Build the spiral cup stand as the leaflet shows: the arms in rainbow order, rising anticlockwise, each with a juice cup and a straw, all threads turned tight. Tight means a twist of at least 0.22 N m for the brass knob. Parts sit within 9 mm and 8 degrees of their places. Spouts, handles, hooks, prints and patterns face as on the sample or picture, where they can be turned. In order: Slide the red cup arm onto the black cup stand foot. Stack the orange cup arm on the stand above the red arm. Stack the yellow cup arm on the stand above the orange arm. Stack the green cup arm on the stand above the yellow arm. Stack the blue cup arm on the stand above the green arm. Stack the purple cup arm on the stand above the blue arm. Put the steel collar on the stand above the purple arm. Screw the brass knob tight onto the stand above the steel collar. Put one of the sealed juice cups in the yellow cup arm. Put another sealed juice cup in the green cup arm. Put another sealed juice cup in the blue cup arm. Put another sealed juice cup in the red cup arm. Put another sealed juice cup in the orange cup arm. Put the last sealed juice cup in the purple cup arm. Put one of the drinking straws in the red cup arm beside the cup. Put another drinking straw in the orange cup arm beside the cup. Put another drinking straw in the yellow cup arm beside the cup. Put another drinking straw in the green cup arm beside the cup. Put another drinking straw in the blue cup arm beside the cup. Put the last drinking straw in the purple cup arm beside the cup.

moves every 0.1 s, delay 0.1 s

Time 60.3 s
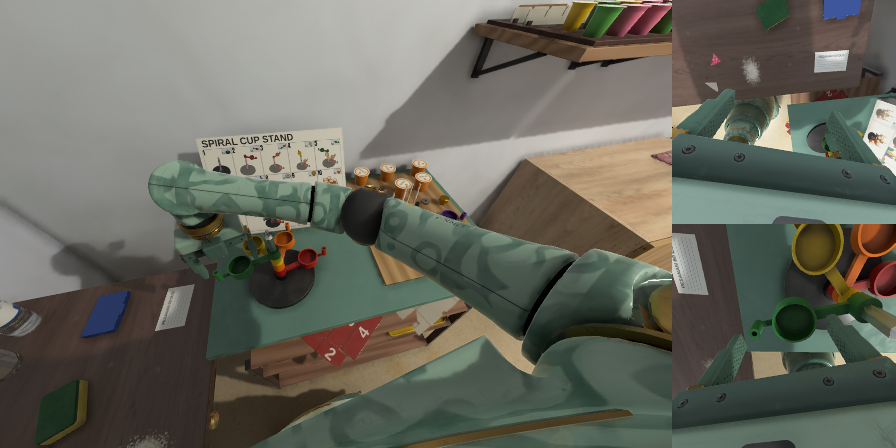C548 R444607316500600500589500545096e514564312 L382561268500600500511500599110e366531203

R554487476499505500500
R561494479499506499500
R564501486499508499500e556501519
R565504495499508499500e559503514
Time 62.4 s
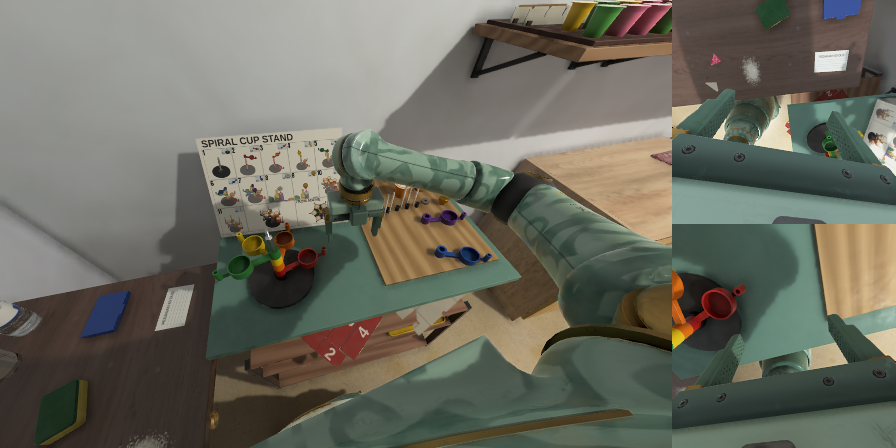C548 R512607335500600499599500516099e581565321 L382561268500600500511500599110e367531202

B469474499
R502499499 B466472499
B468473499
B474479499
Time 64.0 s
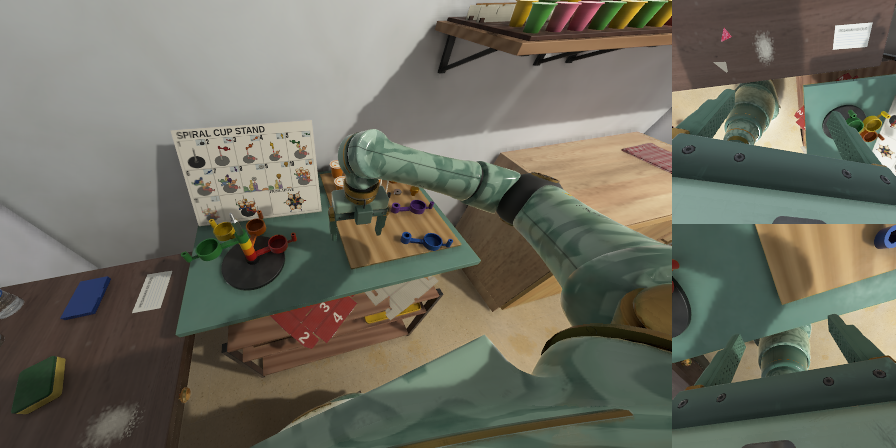C548 R515607337500600500599500514099e584565320 L382561268500600500511500599110e366531203

R553512514500507500500
R555513516500508500500
R556513516500508500500
R556513516500507500500
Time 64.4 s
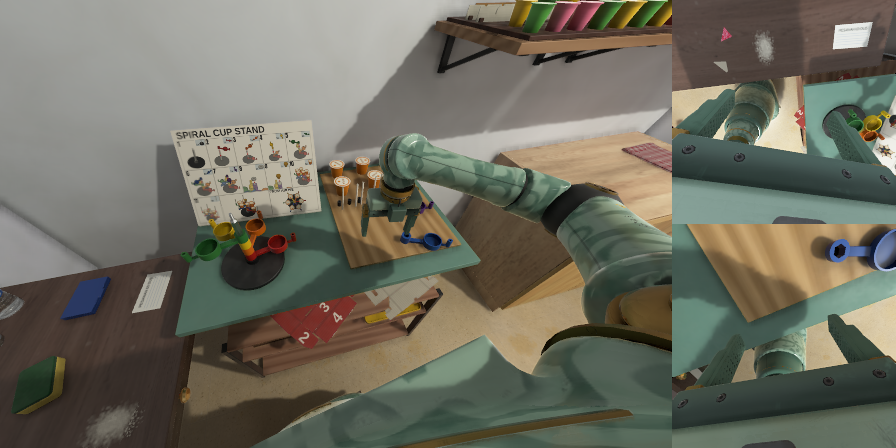C548 R536612343500600499600500504099e601564311 L382561268500600500511500599110e366531203

R555513515501507500500
R554513515501507499500
R551514514500507499500
R548516513500507500500
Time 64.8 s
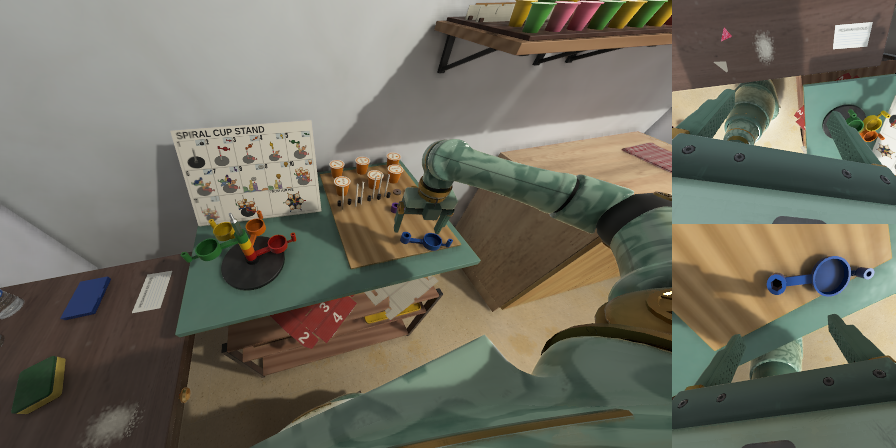C548 R556617348499600500600501495099e613560301 L382561268500600500511500599110e366531203

R542518512501506500500
R535520510501505500500
R522520506
R511518503
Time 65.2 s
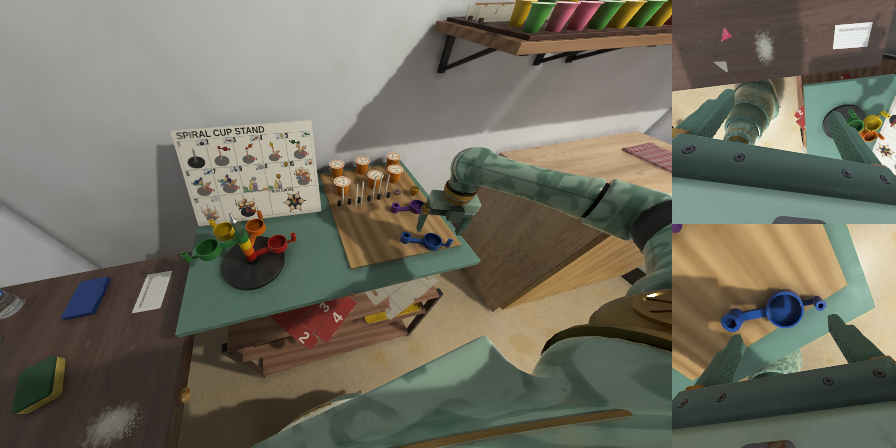C548 R577625354499600500599501485099e618557296 L382561268500600500511500599110e366531203

R503511500
hold
hold
hold
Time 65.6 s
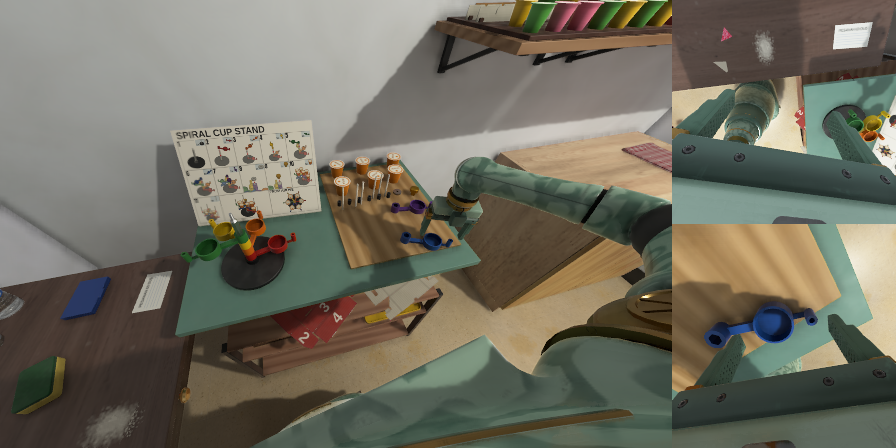C548 R580630355499600500599501484099e618559296 L382561268500600500511500599110e366531203

R500508500500501499500
R500516500
R500519499
R500516499
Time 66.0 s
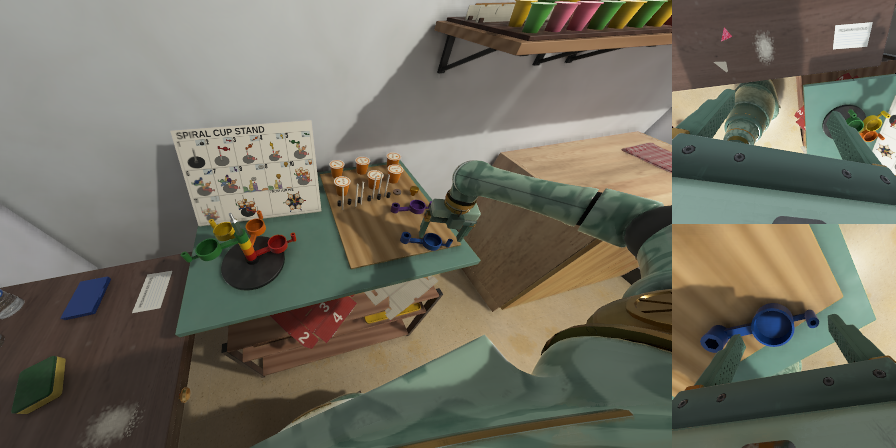C548 R580633355500600500599500483099e617560296 L382561268500600500511500599110e366531203

R500510500
R500504500
hold
R500499499500500500480
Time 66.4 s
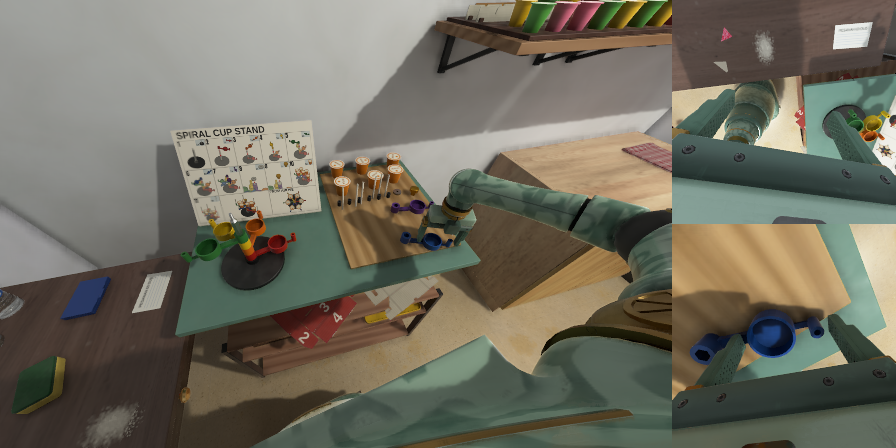C548 R580638355500600500599500483099e616563296 L382561268500600500511500599110e366531203

hold
hold
R500500500500500500493
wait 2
R499489499500501500504
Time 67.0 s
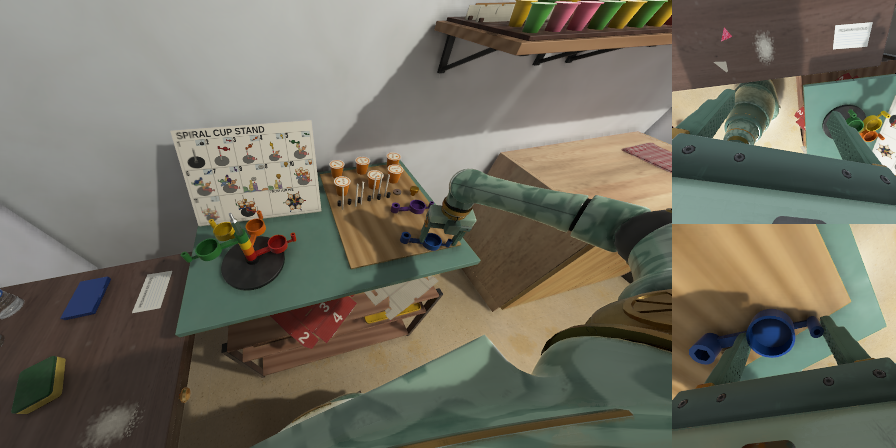C548 R580638355500600500599500483083e616562296 L382561268500600500511500599110e366531203

R495477498500502500500
R480468495500506500500
R464466490500510500500
R451469487499514500500
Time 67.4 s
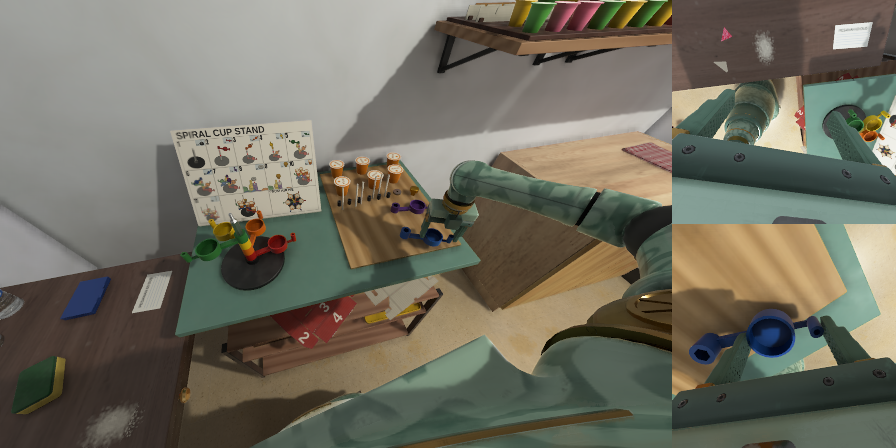C548 R576630354500600500598500479083e617560296 L382561268500600500511500599110e366531203

R446474485499516501500
R443477485499517501500
R443479484500517500500
R442480484500517500500
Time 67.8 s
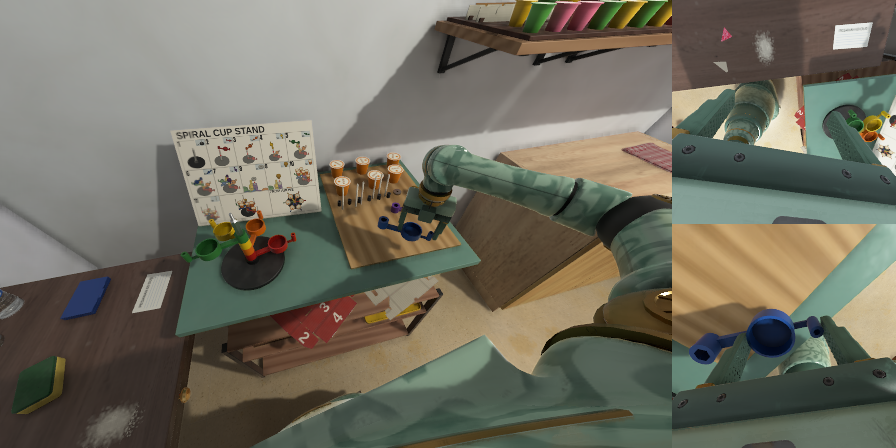C548 R555619348500600500591500458083e611561303 L382561268500600500511500599110e366531203

R442480484500517500500
R442479484499517500500
R443479484499517500500
R443480484500518501500
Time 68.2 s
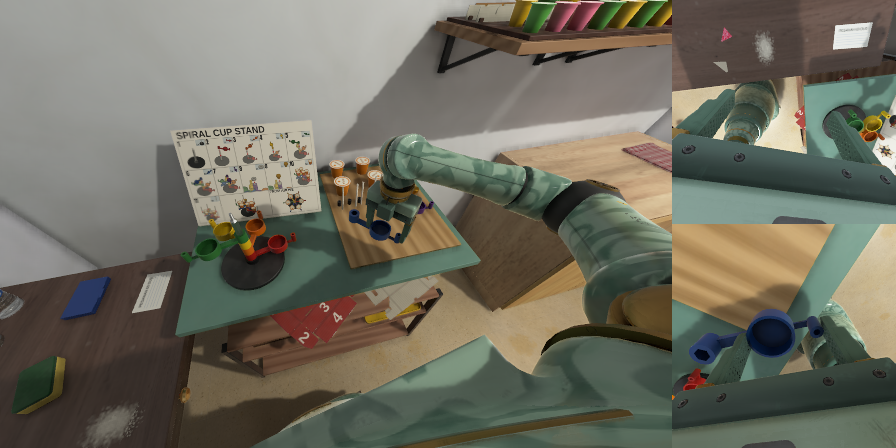C548 R530610342501600500578499438083e596563315 L382561268500600500511500599110e366531203

R443480484500518501500
R443480483500517501500
R443479484500517500500e448485517
R443479483500517500500
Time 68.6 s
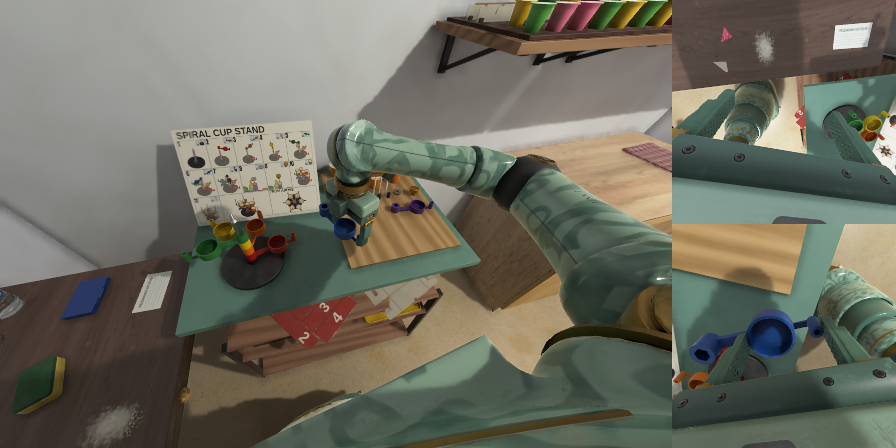C548 R506602335501600500560499420083e577558325 L382561268500600500511500599110e366531203

R443480483500517501500
R443480484500517501500
R444479484500517501500
R444479484500517501500e445480494
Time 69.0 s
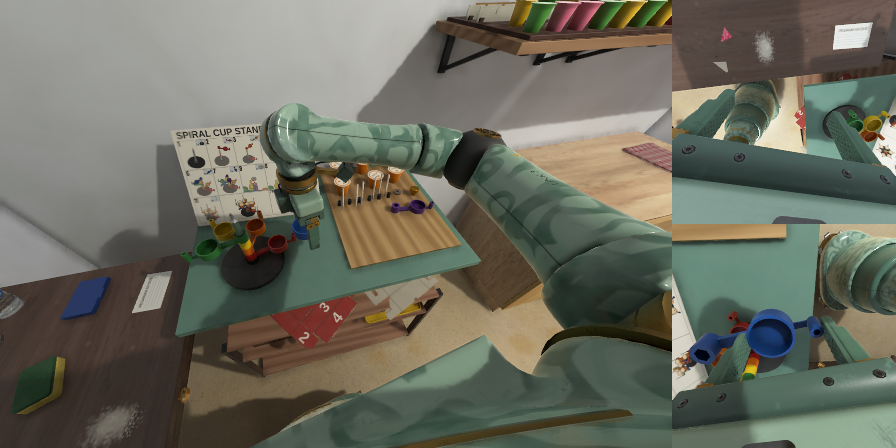C548 R482594329501600499539499408083e553549329 L382561268500600500511500599110e366531203

R443480484500517501500e445482489
R444482484500517501500e445483484
R447484485500516501500
R451488487500515501500
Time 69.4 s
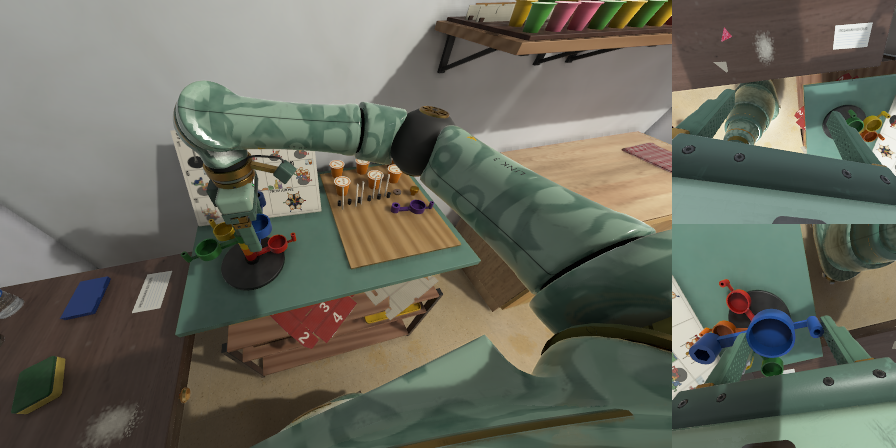C548 R459586322501600499515499401083e529540325 L382561268500600500511500599110e366531203

R456495488500513501500
R469505492501509502500
R484513496501505502500
R495511499500502501500
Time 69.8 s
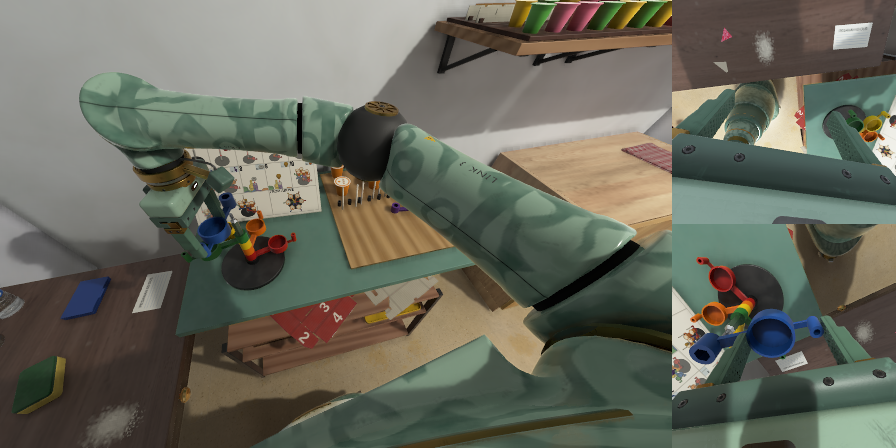C548 R441584317501600499497499400083e512536316 L382561268500600500511500599110e366531203

hold
hold
hold
R501508500
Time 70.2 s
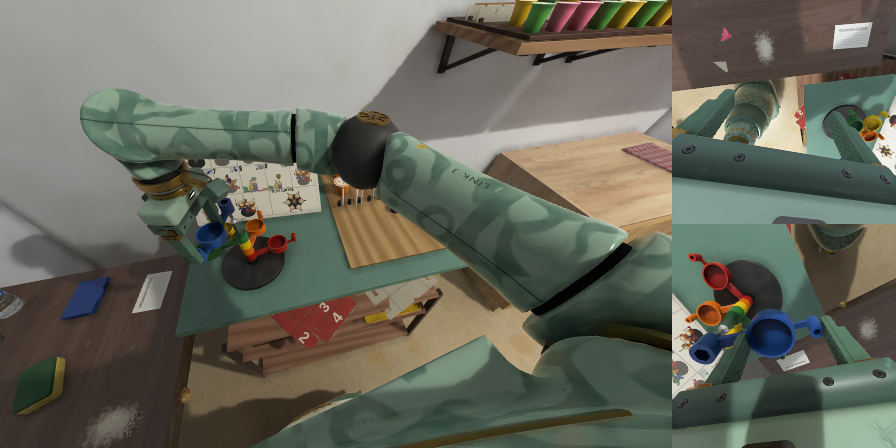C548 R439587317500600499495499400083e511538315 L382561268500600500511500599110e366531203

R501516500
R501518500
R501515500
R501513499500500501500
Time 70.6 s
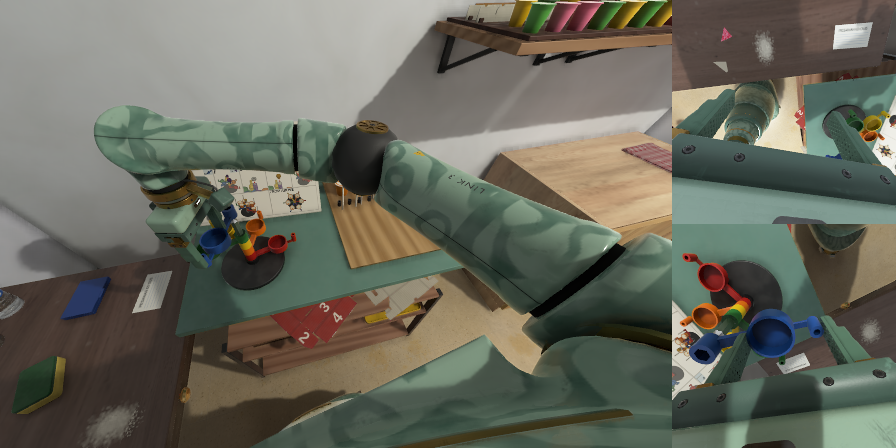C548 R439592317500600499495499400083e511542315 L382561268500600500511500599110e366531203

R500512499
R500514500
R500518500
R500519500
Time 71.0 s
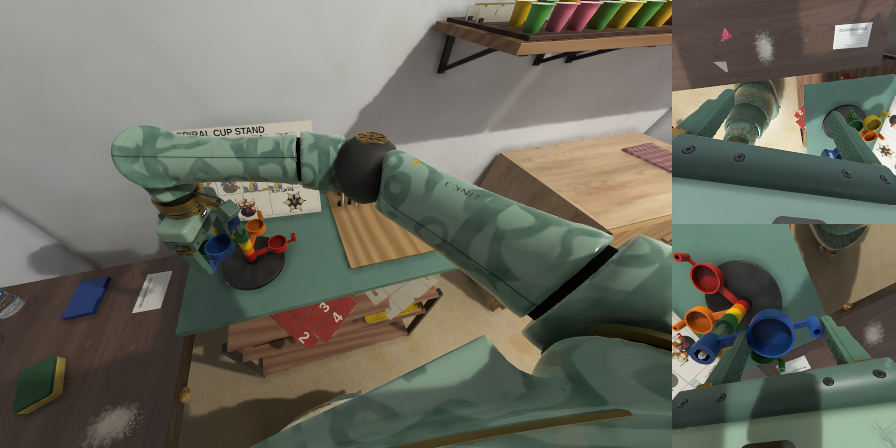C548 R439597317499600499495499400083e511545315 L382561268500600500511500599110e366531203

R500518500
R500515500
R501511500
R500506500
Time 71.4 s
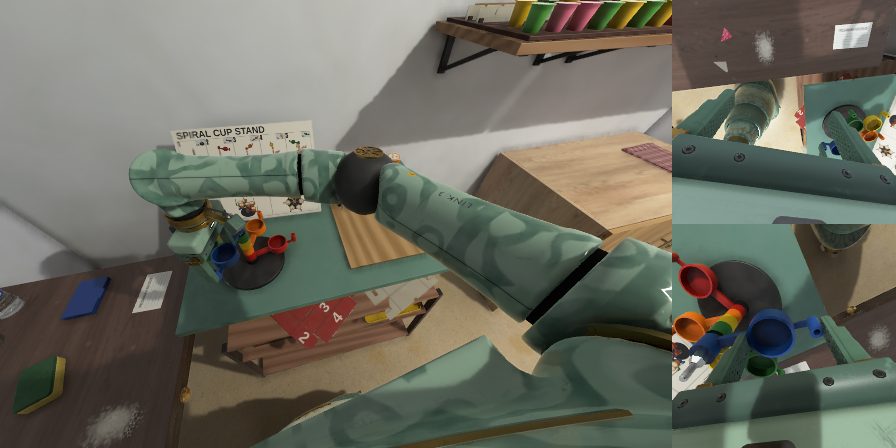C548 R439605317499600499495499400083e511550314 L382561268500600500511500599110e366531203

hold
hold
hold
R501500500500500500513
hold
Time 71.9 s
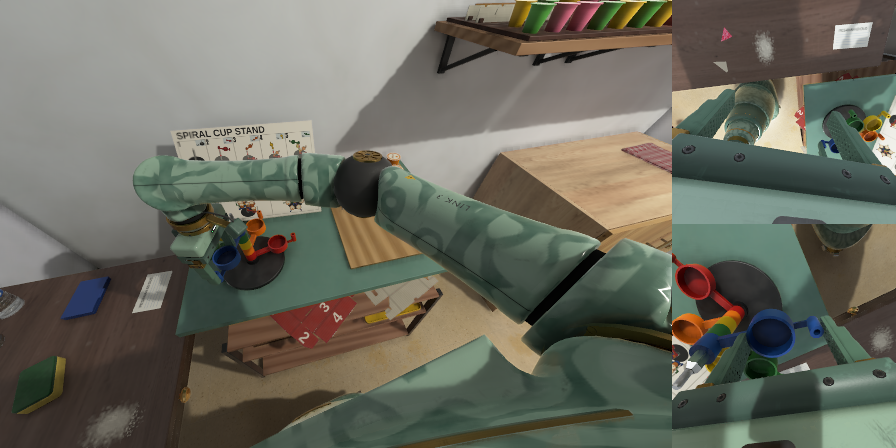C548 R439607317500600499495499400083e511551314 L382561268500600500511500599110e366531203

hold
hold
hold
hold
R500489500
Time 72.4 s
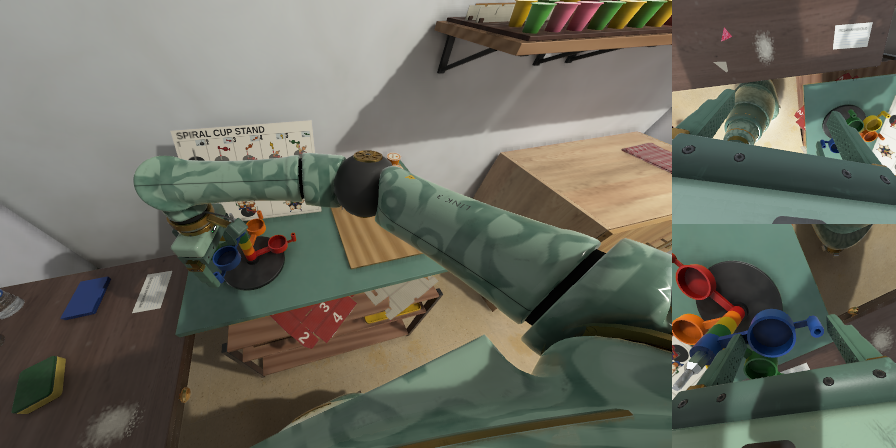C548 R439607317500600499495499400096e512551314 L382561268500600500511500599110e366531203

R503478501500499500500
R518473505500494500500
R536476511500489500500
R549485516499485500500
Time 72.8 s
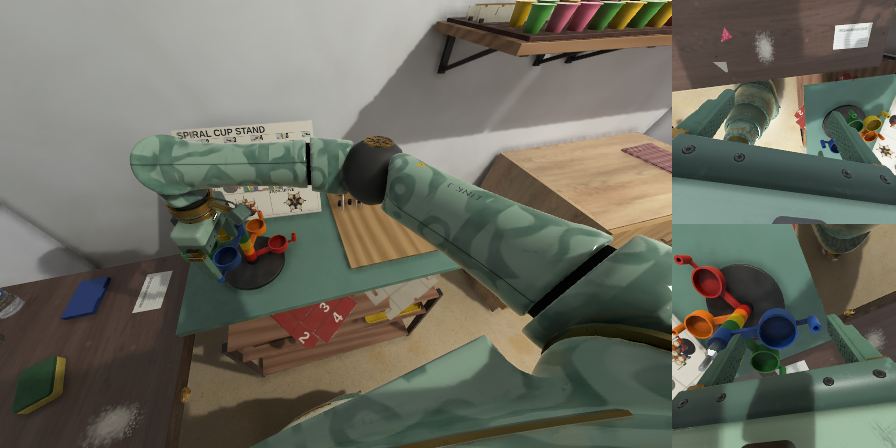C548 R442600318500600499498499400096e515547317 L382561268500600500511500599110e366531203

R556494518499483499500
R559501519500482499500
R559503519500482499500e557512514
R559504518500481499500
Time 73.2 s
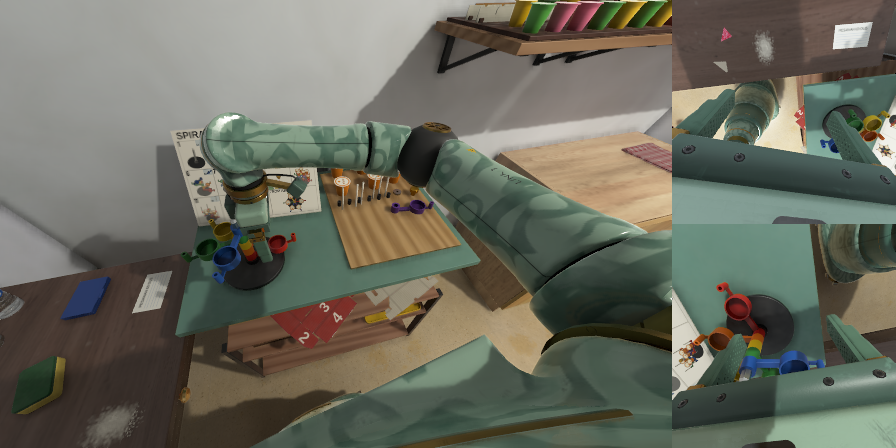C548 R467596326499600500524500403096e536547326 L382561268500600500511500599110e366531203

R559504519500481499500
R559505519499482500500
R559505518499482499503
R556505517500483499500e551511492
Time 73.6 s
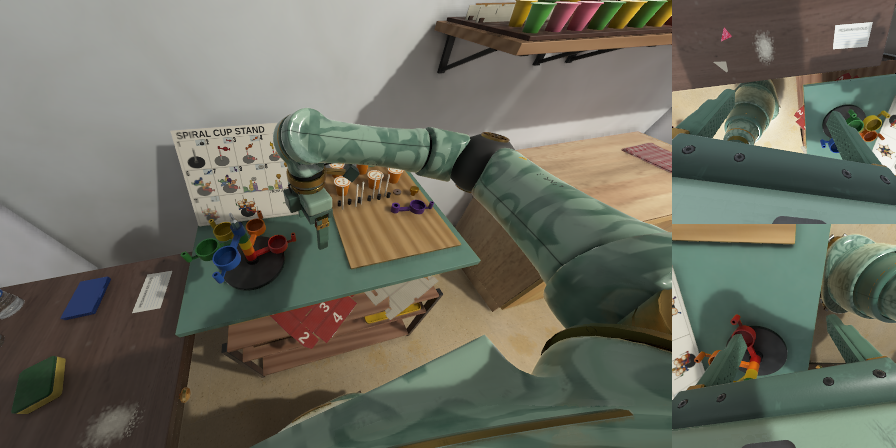C548 R491598334499600499549500413096e560552329 L382561268500600500511500599110e366531203

R551505516500484499500
R540505513500488499500
R526503508500492500500
R513502504500496500500
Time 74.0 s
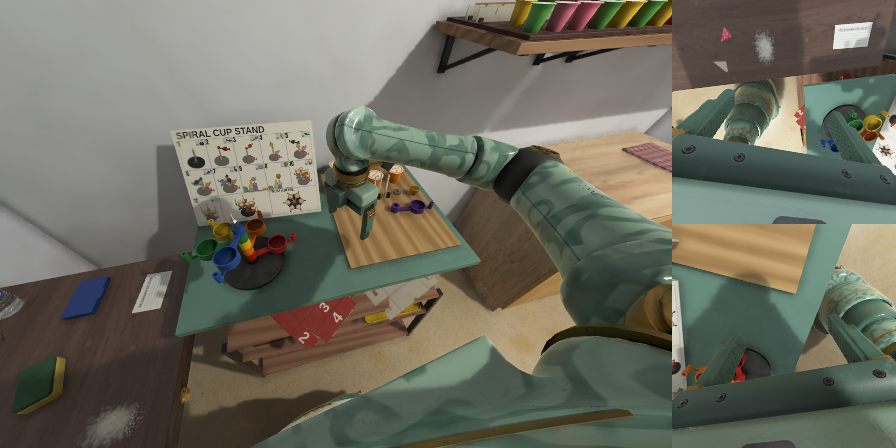C548 R510600340499600500566500424099e578555325 L382561268500600500511500599110e366531203

hold
hold
hold
B502498502
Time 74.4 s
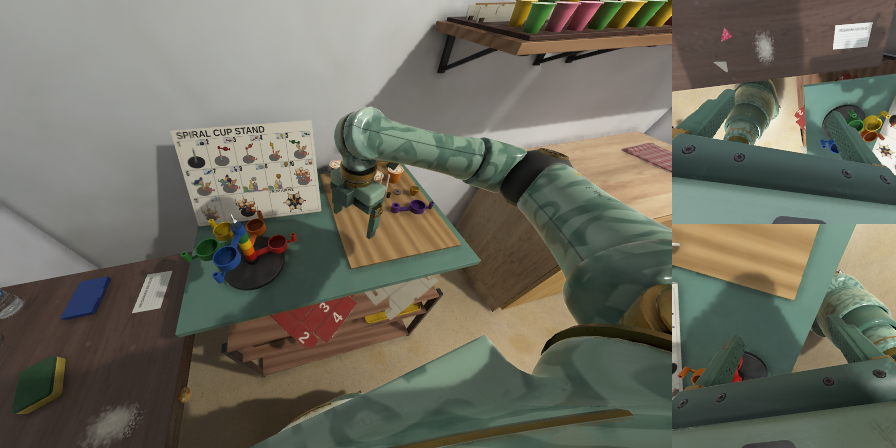C548 R512600340499600499567500426099e581556324 L382561268500600500511500599110e366531203

B506490509
R501500500 B513481518
B519472525
B523467529
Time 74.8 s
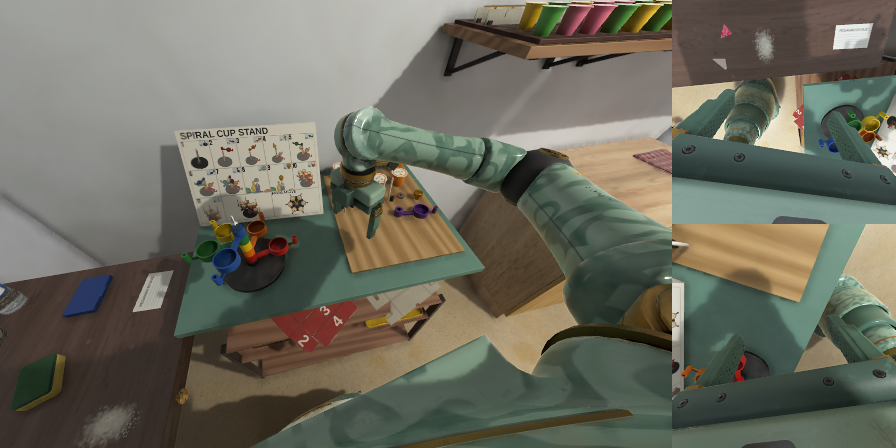C548 R512600340500600500567500426099e582556325 L382561269500600500511500599110e367531204

B524466531
B522470529
B517476523
B510485513
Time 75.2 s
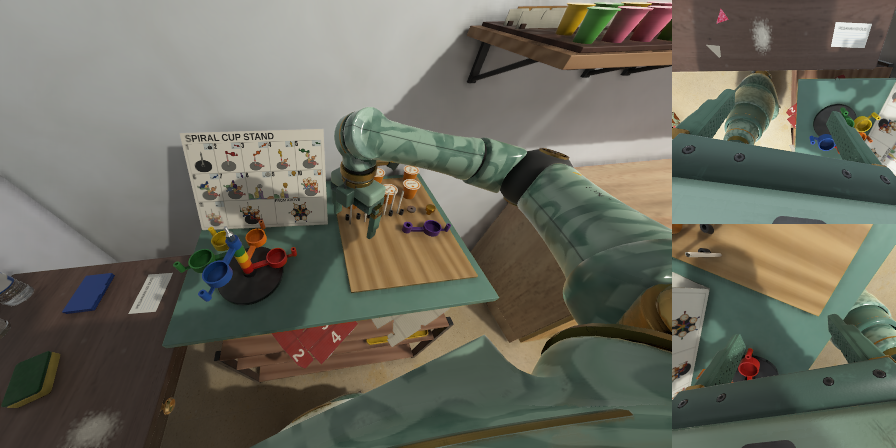C548 R512600340499600499567500426099e581556323 L382561268500600500511500599110e366531202

hold
hold
hold
hold
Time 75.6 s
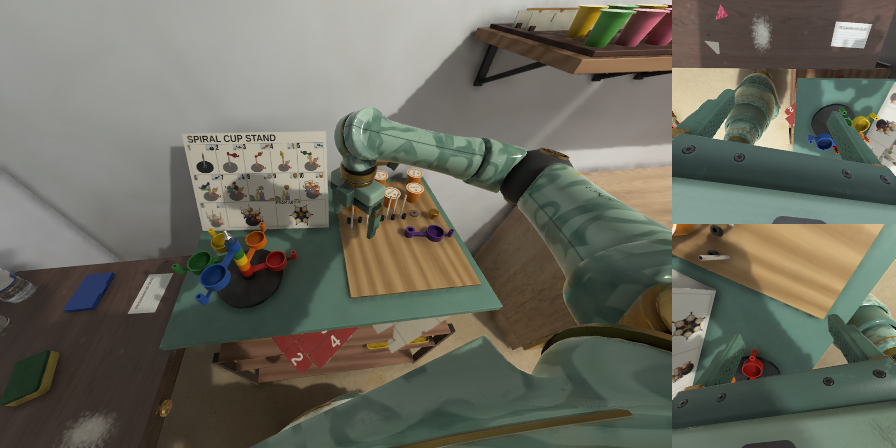C548 R512600340500600499567500426099e582556324 L382561268500600500511500599110e366531203

hold
hold
hold
hold
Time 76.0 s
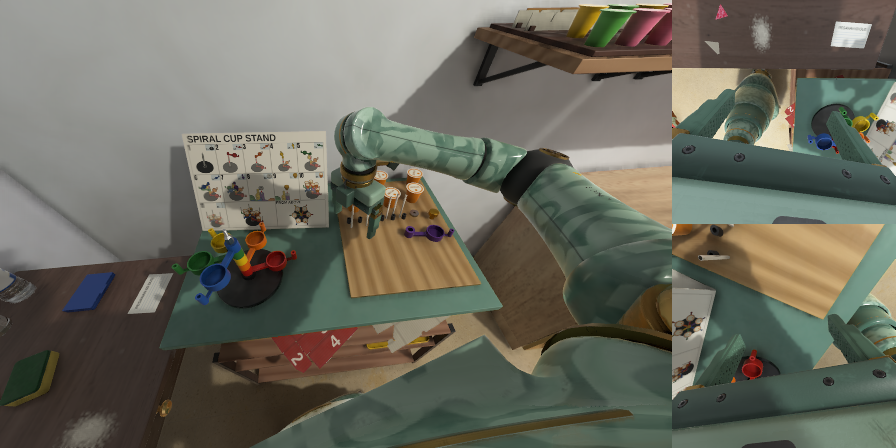C548 R512600340500600499567500426099e581556324 L382561268500600500511500599110e366531203

hold
hold
R511501503500497500500
R523504507500493500500
R538510512500488500500
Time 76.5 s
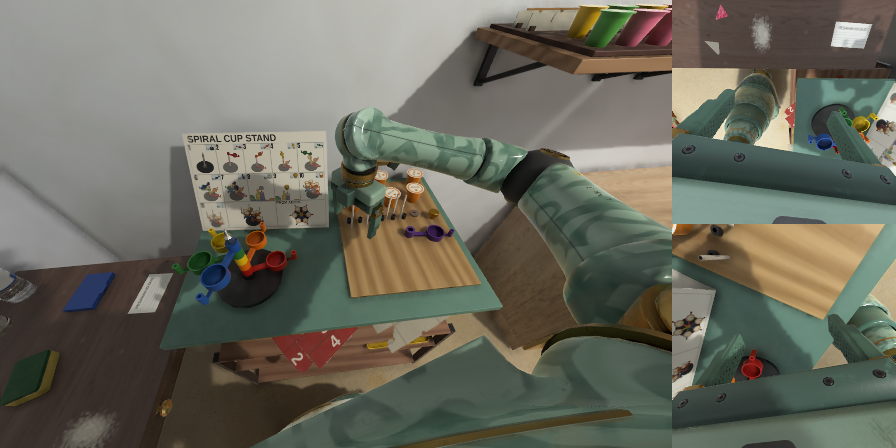C548 R513600340500600499568500427099e583556323 L382561268500600500511500599110e366531203

R549514516500485500500
R556517518500483500500
R558518519501482500500
R558519519501481500500
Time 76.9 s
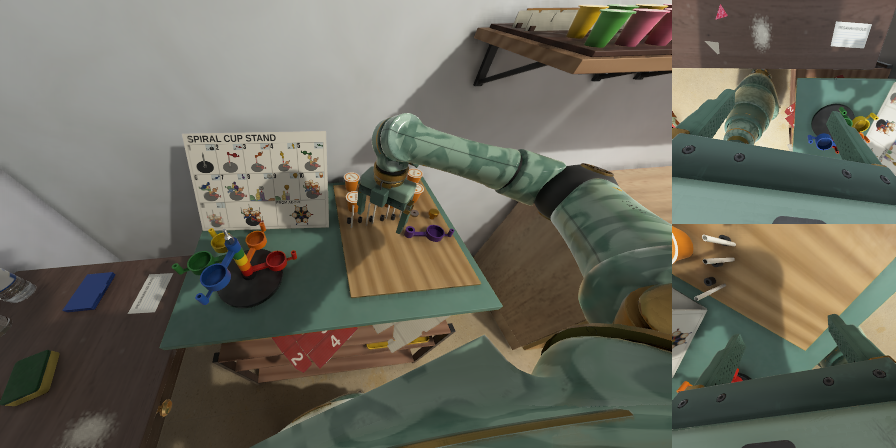C548 R532605347499600499582500442099e597559316 L382561268500600500511500599110e366531203

R558518519501481500500
R558518519500482499500
R557518518500482499500
R554519517501483500500
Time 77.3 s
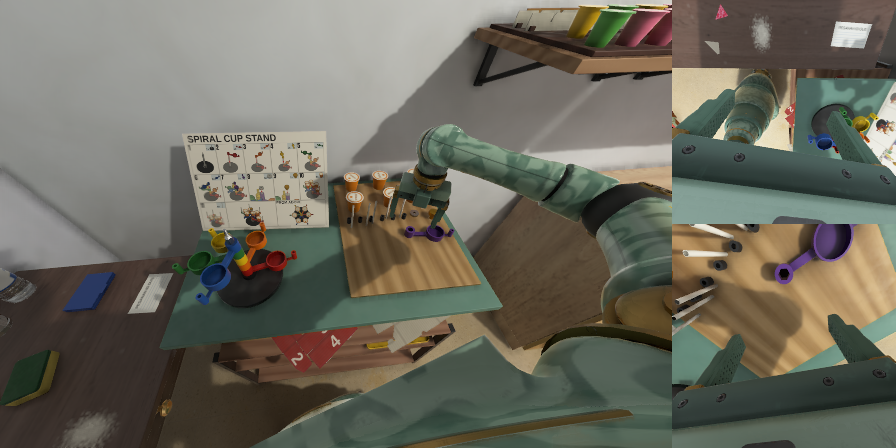C548 R557613355499600499594500466099e609559306 L382561268500600500511500599110e366531203

R551520516501484500500
R545522514501485500500
R537523512501488500500
R524523508501492499500
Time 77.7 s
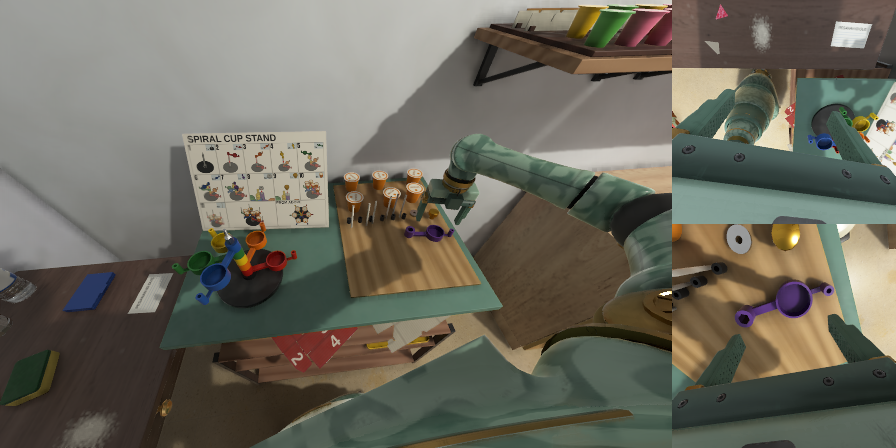C548 R578622361499600500599501488099e615559300 L382561268500600500511500599110e366531203

R511520504500496499500
R503513501500498500500
hold
hold
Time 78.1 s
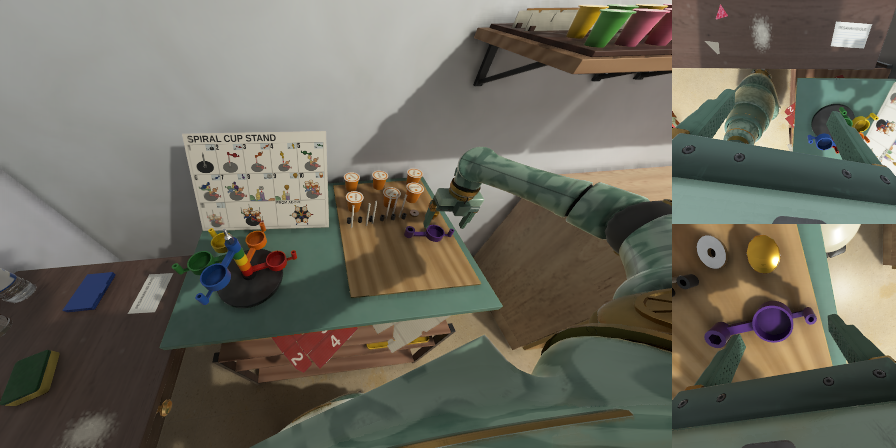C548 R585630364499600499600501496099e614561299 L382561268500600500511500599110e366531203

hold
hold
R500508500
R500516499500500499500
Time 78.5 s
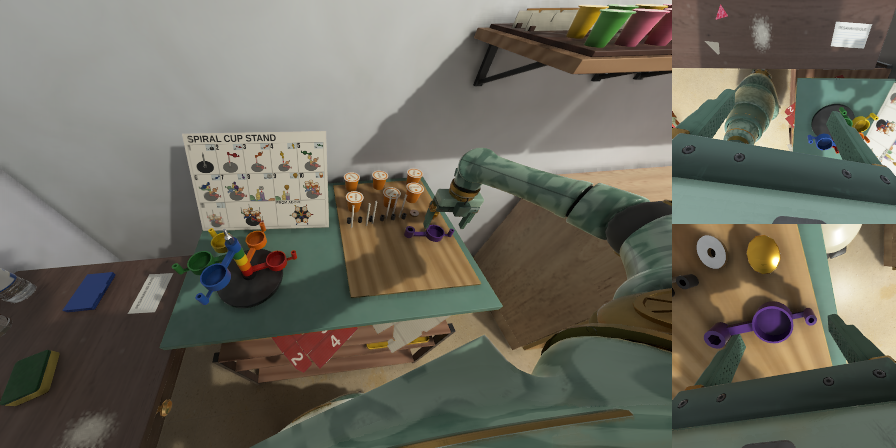C548 R585630364499600500600501496099e614561299 L382561268500600500511500599110e366531203

R499519499
R499516500
R500510500
hold
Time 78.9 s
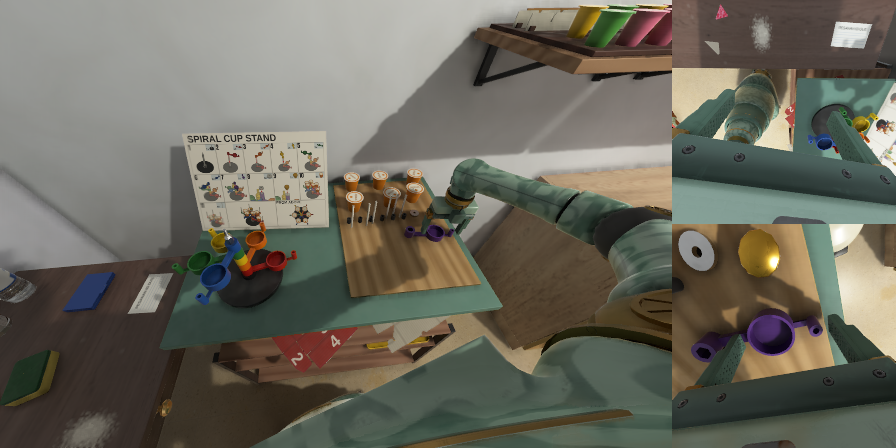C548 R584638364500600500600500496099e613565300 L382561268500600500511500599110e366531203

hold
R500499500500500500480
hold
hold
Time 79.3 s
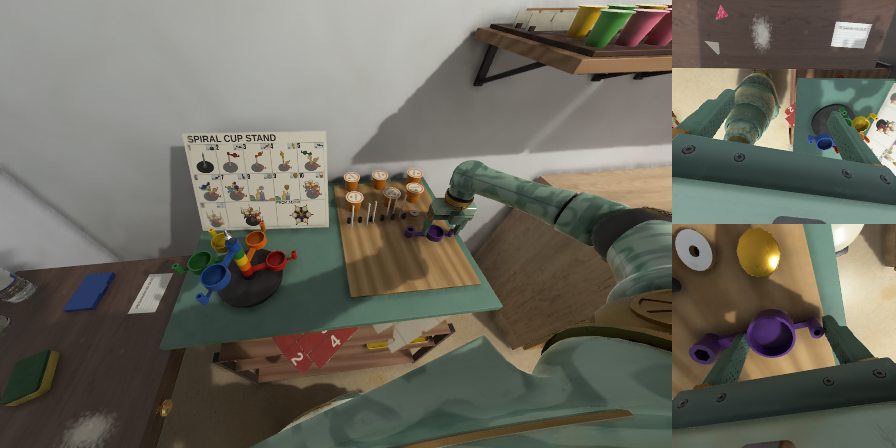C548 R584638364500600500600500496087e612565300 L382561268500600500511500599110e366531203

R500500499501500500493
hold
hold
R500500500
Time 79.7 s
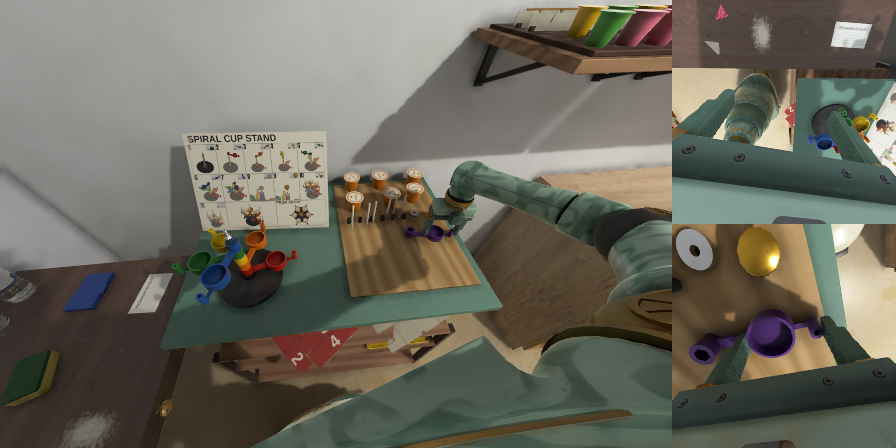C548 R584638363500600500600500496083e613565299 L382561268500600500511500599110e366531203

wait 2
R499489499500501500500
R495477498
R480467492500503500500
R464464485499505500500
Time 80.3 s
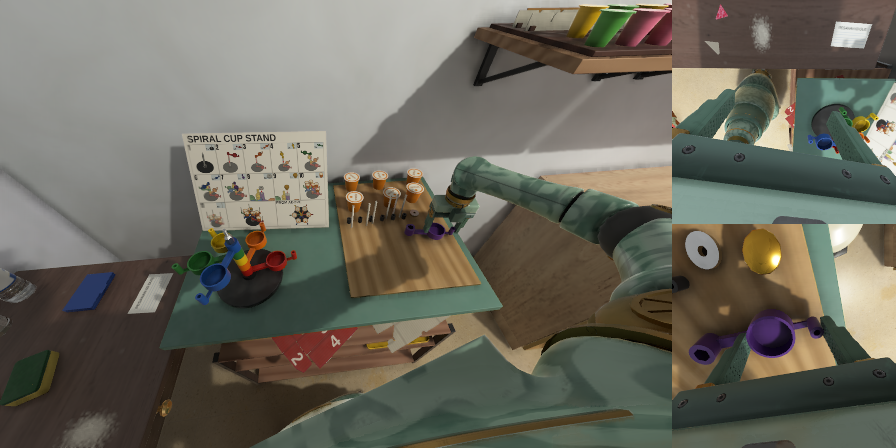C548 R583634363500600501600500495083e614563299 L382561268500600500511500599110e366531203

R453467481499507500500
R448472479499508501500
R445476477499508501500
R443477477500509501500
